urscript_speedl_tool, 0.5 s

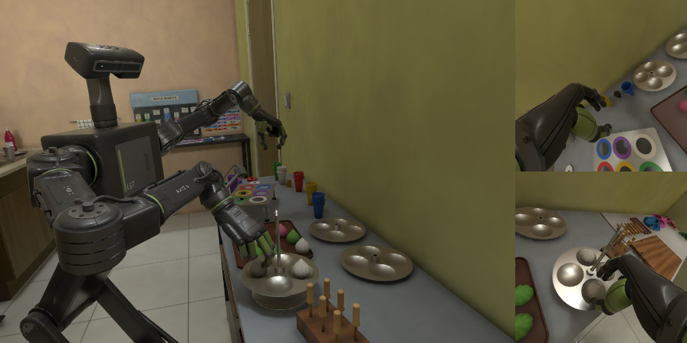R -27 383 677, 14 98 15, 73 0 -68, 44, tips 15 17 125, 23 76 125, 6 76 125, -10 41 66, -21 39 60. L 40 210 1158, 0 100 -1, -99 0 -11, 35, tips 15 -22 124, 24 -71 125, 6 -72 126, -10 -41 66, -21 -39 59. Base. Camera 479, -2 25 97, 100 7 0

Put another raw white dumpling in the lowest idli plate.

speedl(in_tool([0.083, -0.082, -0.017, 0.04, -0.27, -0.49]), a=5) # right
rq_move(123) # right
set_thumb([0.000, -0.005, 0.000]) # right
set_index([0.000, 0.008, 0.000]) # right
set_middle([0.000, 0.006, 0.000]) # right
set_ring([0.000, 0.000, 0.000]) # right
set_little([0.000, 0.000, 0.000]) # right
speedl(in_tool([0.000, 0.000, 0.000, 0.00, 0.00, 0.00]), a=5) # left
rq_move(163) # left
set_thumb([0.000, 0.000, 0.000]) # left
set_index([0.000, 0.000, 0.000]) # left
set_middle([0.000, 0.000, 0.000]) # left
set_ring([0.000, 0.000, 0.000]) # left
set_little([0.000, 0.000, 0.000]) # left
set_base([0.000, 0.000, 0.000])
